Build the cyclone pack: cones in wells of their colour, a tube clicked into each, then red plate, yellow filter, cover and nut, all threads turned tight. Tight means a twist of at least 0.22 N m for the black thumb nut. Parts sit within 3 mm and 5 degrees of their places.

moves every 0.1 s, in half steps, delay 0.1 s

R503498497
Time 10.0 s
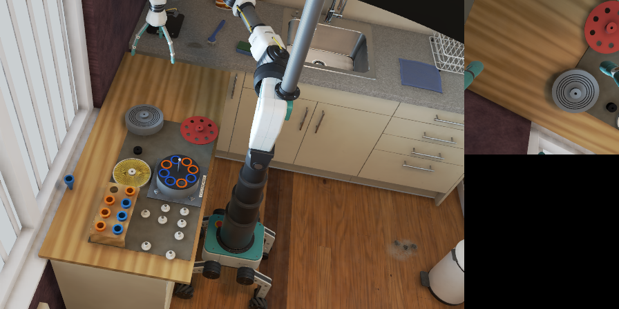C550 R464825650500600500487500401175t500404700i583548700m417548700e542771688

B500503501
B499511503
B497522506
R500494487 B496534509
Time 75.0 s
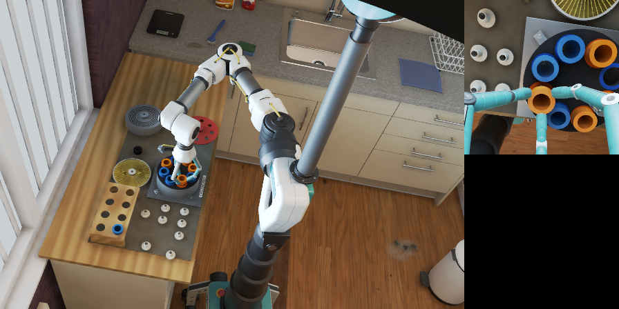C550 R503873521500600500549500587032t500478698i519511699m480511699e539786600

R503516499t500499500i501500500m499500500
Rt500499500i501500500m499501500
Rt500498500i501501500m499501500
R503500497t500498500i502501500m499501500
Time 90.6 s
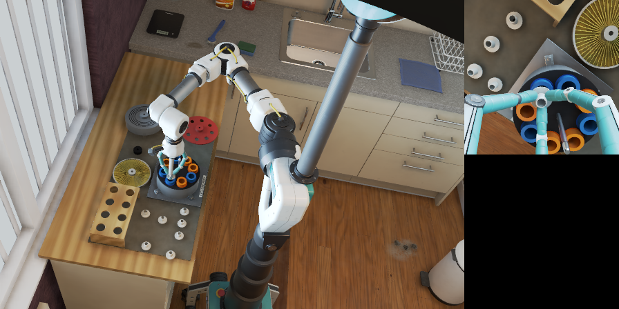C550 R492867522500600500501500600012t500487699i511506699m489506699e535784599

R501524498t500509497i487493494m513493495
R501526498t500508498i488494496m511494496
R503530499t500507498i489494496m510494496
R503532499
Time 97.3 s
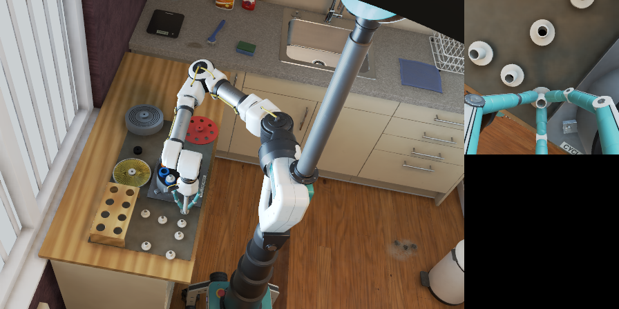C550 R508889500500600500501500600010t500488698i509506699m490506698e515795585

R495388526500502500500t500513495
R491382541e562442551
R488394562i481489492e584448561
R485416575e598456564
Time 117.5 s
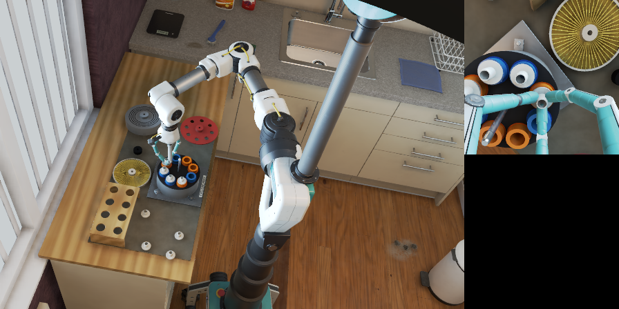C550 R487872542499600500476500597010t500489697i510507698m491506698e548785604

R503526499
R503502499
R503480499
R503476499
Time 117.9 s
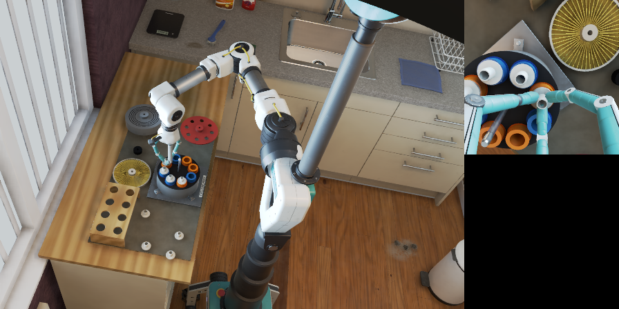C550 R487872542499600500476500597010t500489697i510506698m491506698e549785604

R503478499
hold
hold
hold
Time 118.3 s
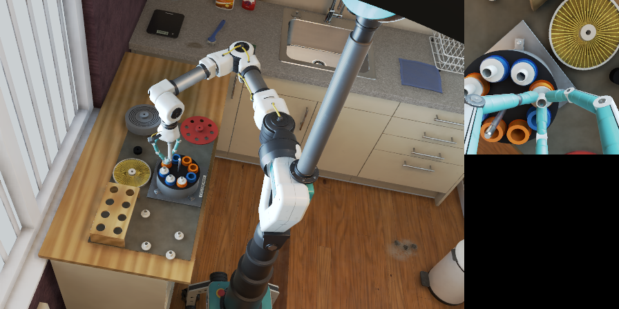C550 R487869542500600500476500597010t500488698i510506698m491506698e549785604

hold
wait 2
R501506496
R501512496t500510496i486492494m514492494
R503514497t500503499i495497498m505497498
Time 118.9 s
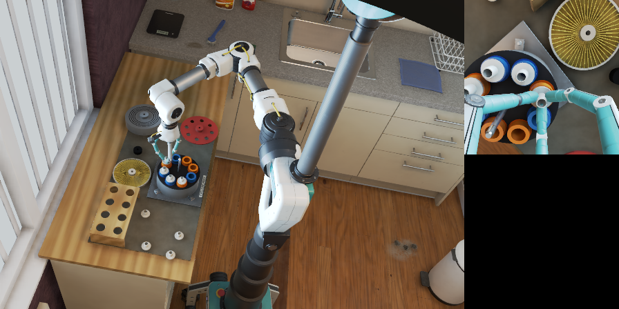C550 R487870542500600500476500597010t500488698i510506698m490506698e549785604

R503508499t500499500i501500500m499500500
Rt500499500i501501500m499501500
Rt500498500i502501500m499501500
Rt500498500i502501500m498501500
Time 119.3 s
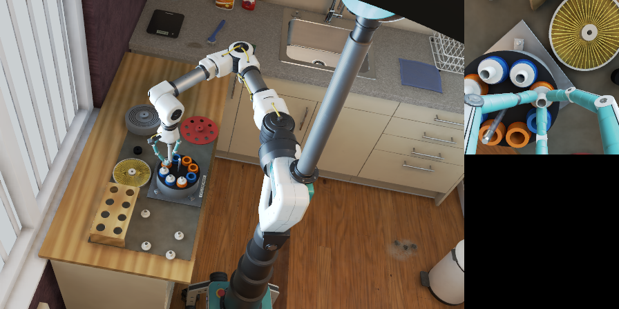C550 R487871542500600500476500597015t500486698i512507699m489507699e549785604

Rt500496500i503502500m497502500
Rt500497500i503502500m496502500
Rt500497501i503502501m496502501
Rt500498501i503501500
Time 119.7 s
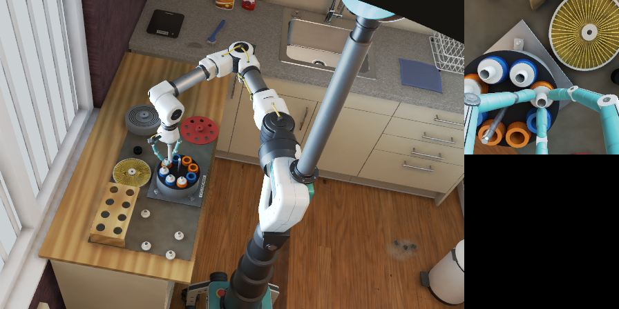C550 R487871542500600500476500597025t500481699i516510699m484509700e549785604

R503494497t500498501i502501500m498501500
R503480497i501500500e506490502
R501460492
R498440471
R495430445
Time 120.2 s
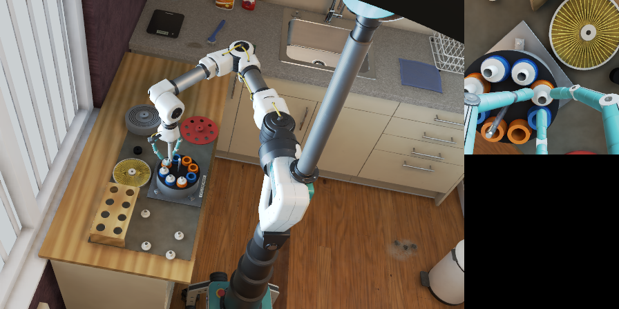C550 R487867542500600500476500597027t500481699i517510699m483510699e548784604

R494440408
R500460380
R518478366
R539490361
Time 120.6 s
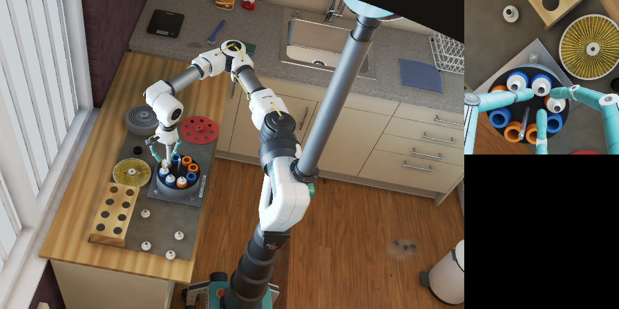C550 R486860527500600500476500597027t500481699i517510699m483510699e536783599

R557504365
R564520368e408494444
R561540371e405498435
R556554373
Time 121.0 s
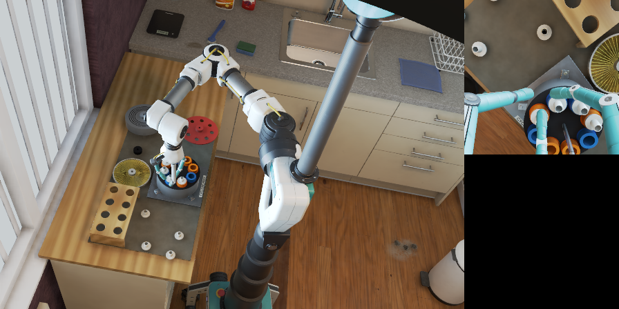C550 R494862507500600500476499597027t500481699i517510699m483510699e520782590

R549564375
R545572378
R540574382
R534572391
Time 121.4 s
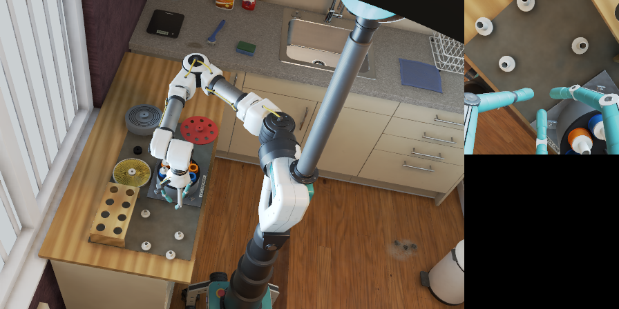C550 R501873489500600501476499597027t500481699i517510699m483510699e504787575

R529562404e439544413
R526552420e453536427
R520540439e467526445
R514528456
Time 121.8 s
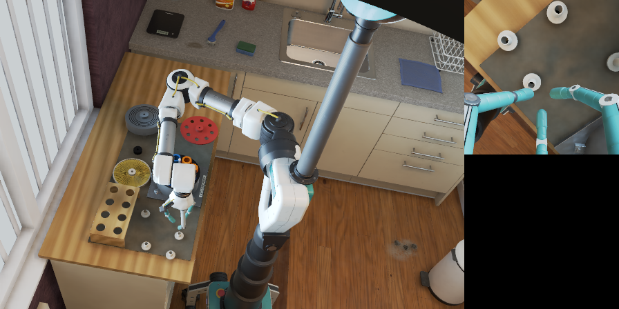C550 R504882476500600500476500597027t500481699i517510699m483510699e495793561

R510516474
R506508485
hold
hold
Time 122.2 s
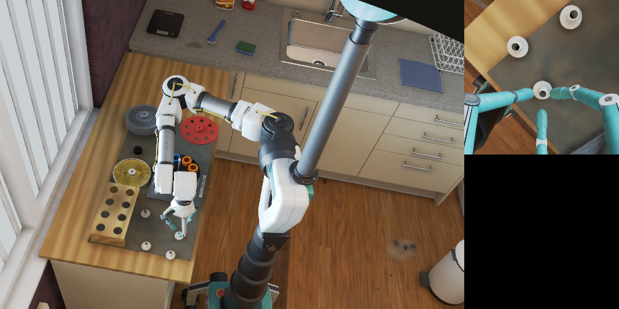C550 R505884472500600500476500597027t500481699i517510699m483510699e493795558

hold
hold
R502514501
R500528504
R502540505
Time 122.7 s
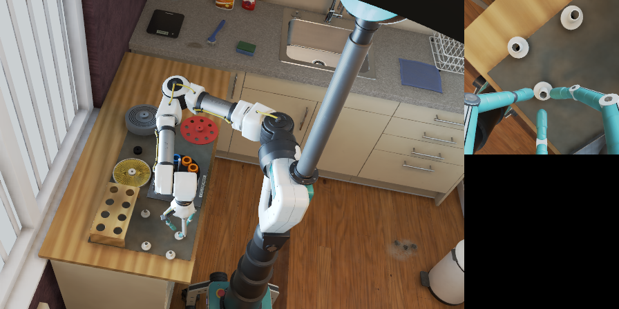C550 R505886473500600500476500597027t500481699i517510699m483510699e493796558

R503542503
R502536501
R501528498
hold
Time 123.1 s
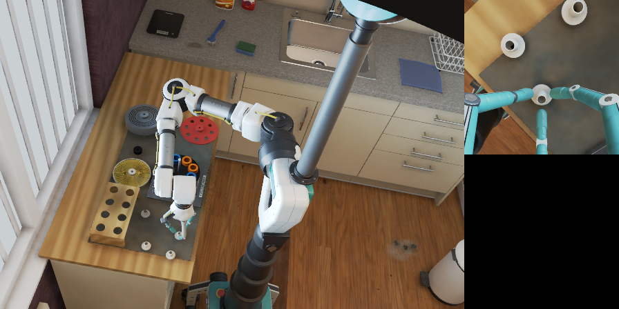C550 R505892473500600500476500597027t500481699i517510699m483510699e494799558

hold
R503502499
Rt500502500i498499500m501499500
Rt500504500i496498500m503498500
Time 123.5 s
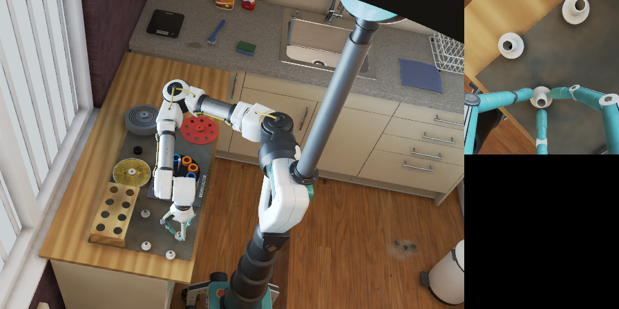C550 R505893473500600500476500597026t500481699i517510699m483510699e494800558

Rt500504500
Rt500504500i496498500m503498500
Rm503498500
Rt500503499i496497499m504498499
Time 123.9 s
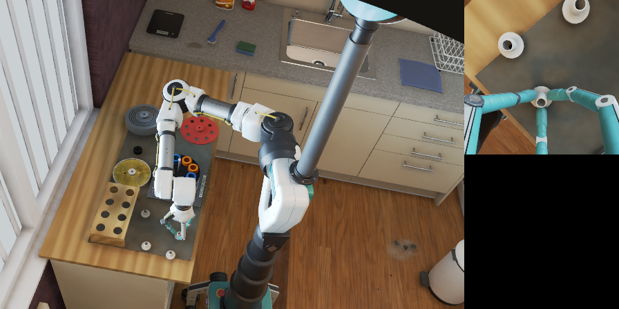C550 R505893473500600500476500597016t500486699i512507699m487507699e494800558

Rt500501500i499499500m501500500
Rt500503499i496498499m503498499
Rt500508497i489494496m510494496
Rt500511496i486492494m513492495
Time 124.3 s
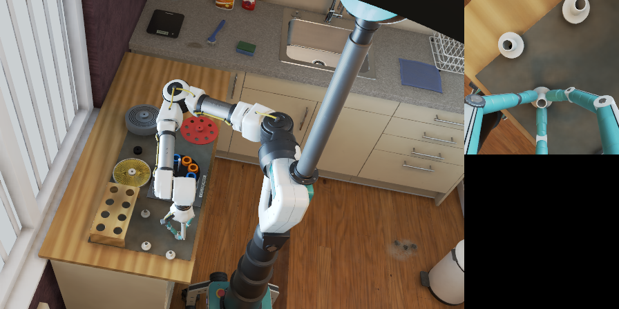C550 R505893473500600500476500597012t500488699i510506699m489506698e494800558

R503494497i488492495
R504480500t500509497
R506460507
R515440529500498500500i488493495
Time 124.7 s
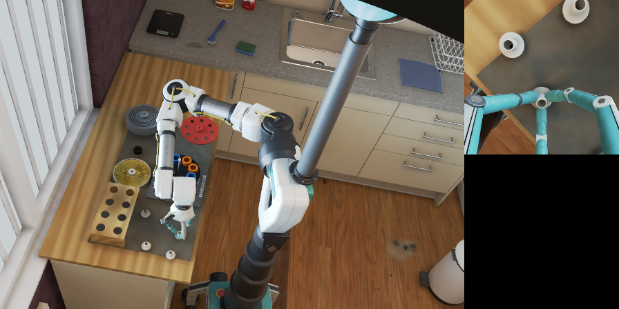C550 R505891473500600500476500597011t500488698i510506699m489506698e494799559

R525428554
R537426584500496500500
R544430606
R544438621500496500500e611448633
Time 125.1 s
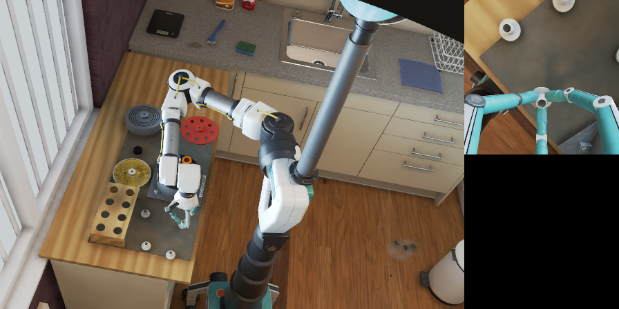C550 R509880484500600500474500597011t500488698i510506699m489506698e501792571

R540442628
R528444630501496498500
R517446632503496499500
R506450628503496499500
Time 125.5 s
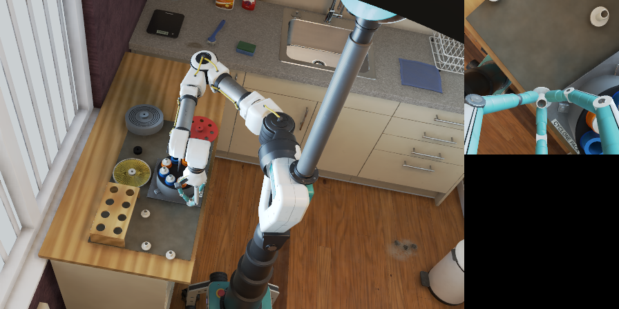C550 R514872504500600499473501596011t500488698i510506699m489506698e521785591

R496454620
R492462606
R491472588500498500500
R495486566
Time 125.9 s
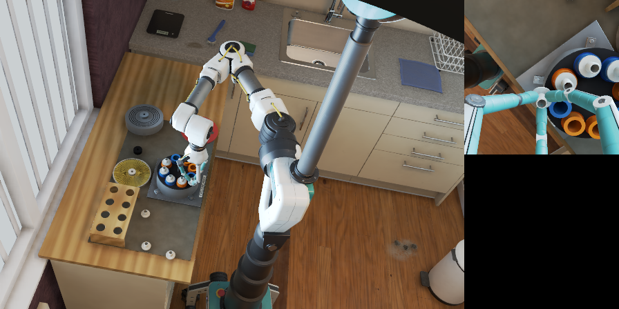C550 R513866521500600499471501596011t500488698i510506699m489506698e545784603

R496498545502498501500
R499502525m512494495
hold
hold
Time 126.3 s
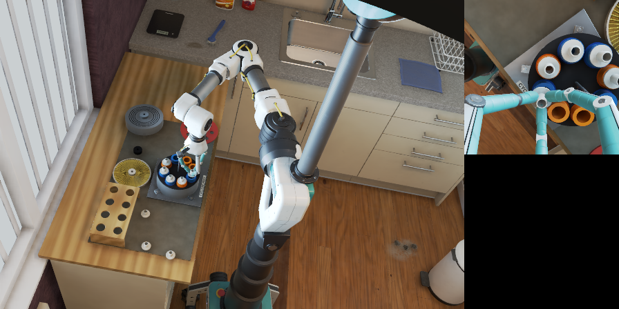C550 R512866527500600500470500596011t500488698i510506699m490506698e552784605

hold
hold
R500510500
R498520499
R498528499
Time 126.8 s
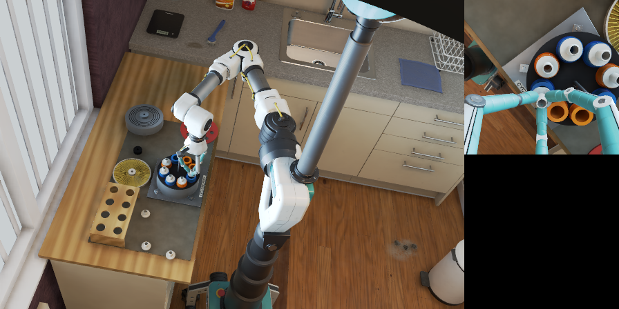C550 R512867528500600500471500596011t500488698i510506699m490506698e552784605

R500528500
R501530498
R503532499
R503530497
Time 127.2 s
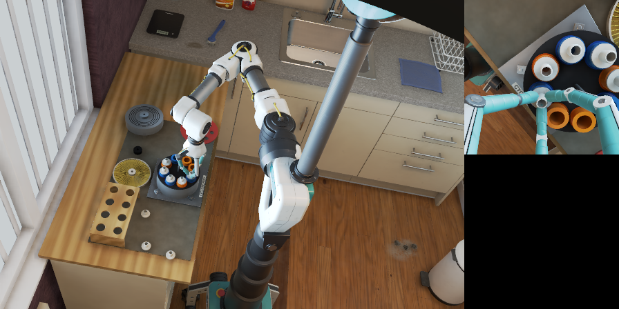C550 R512872528500600500471500596010t500489698i510506698m490506698e552785605

R503532497t500510497i486491494m514492495
R501530498t500512496i484490493m516490494
R500524500t500513496i482488493m518489494
R500502500
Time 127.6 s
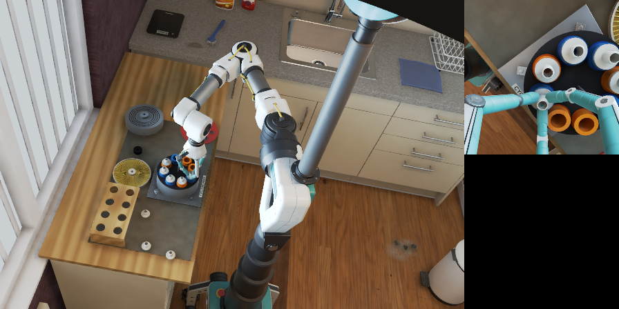C550 R512872527499600500470500596010t500490697i510507697m490507697e552785605

R500480500
R502476501
R503478499
Rt500511496i485491494m515491494
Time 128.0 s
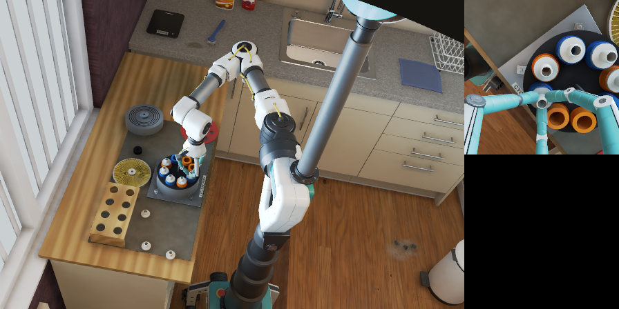C550 R512870528500600500471500596010t500489698i510506698m490506698e552785605

Rt500509497i488493495m511493495
hold
hold
hold
